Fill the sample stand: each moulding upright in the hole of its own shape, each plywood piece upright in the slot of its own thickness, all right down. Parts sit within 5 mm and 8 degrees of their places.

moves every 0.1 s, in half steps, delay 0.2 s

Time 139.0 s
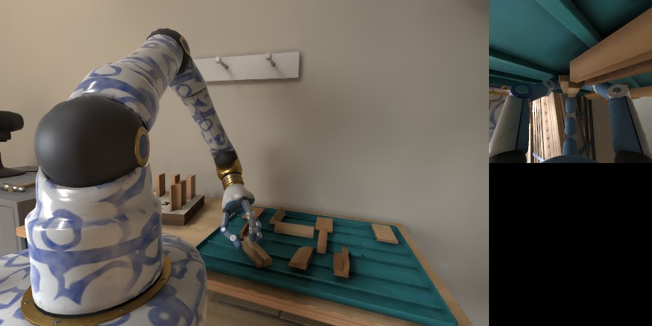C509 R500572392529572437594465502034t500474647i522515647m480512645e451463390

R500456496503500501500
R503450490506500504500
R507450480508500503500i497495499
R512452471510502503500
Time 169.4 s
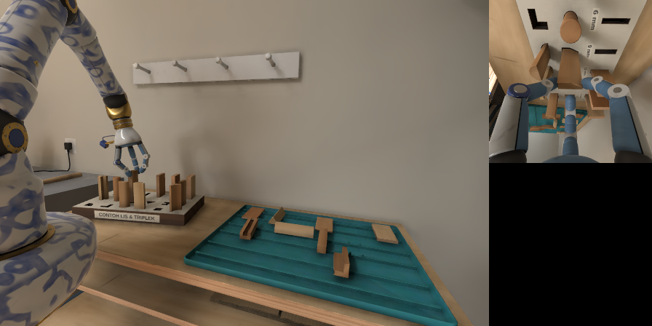C509 R403543456526597498558486581032t500472646i523514646m486508644e390440388

R500508500
R500510500
R500512500
R500510500
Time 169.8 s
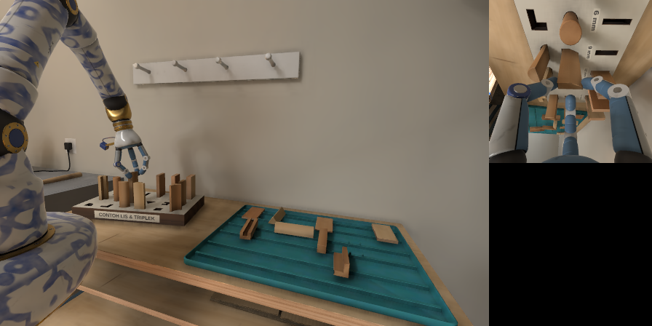C509 R403545456526597498558486581032t500472646i523514646m486508644e390440389

R500510500
R500510500
R502510499
R502510499
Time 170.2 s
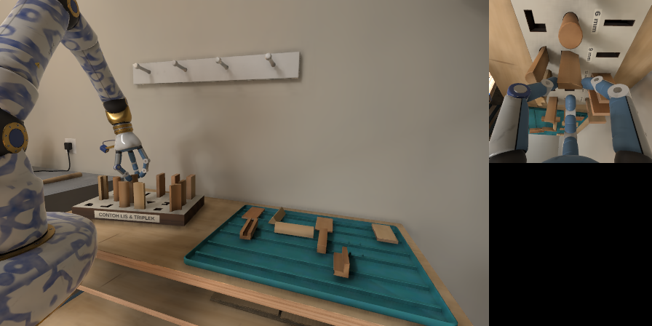C509 R403547456526597498558486581032t500472646i523514646m486508644e389441390

R500510500
R500510500i496491498
R500506500
R500500500
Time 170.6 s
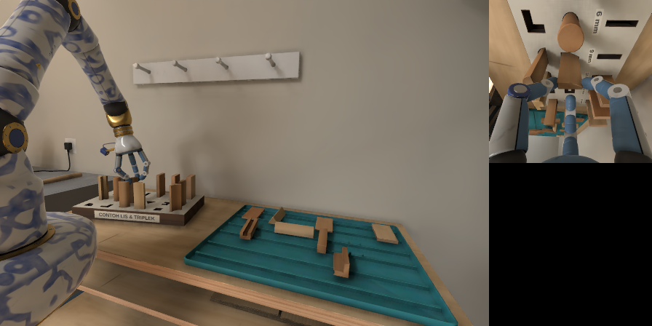C509 R403550456526597498558486581032t500472646i523514646m486508644e389442391

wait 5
Ri495493498
Rt500503499i498496499
Rt500499500i501500500
Ri501500500m499501500
Rt500498500i502501500m498501500
Rt500498500i502501500m497502500
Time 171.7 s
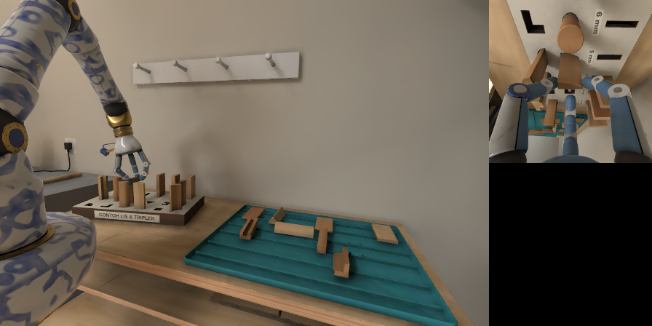C509 R403550456526597498558486581033t500471646i524515647m486508644e389442391

Rt500496500i503501500m496502500
hold
Rt500499500m492505502
Rt500501500m491505502
R499498498
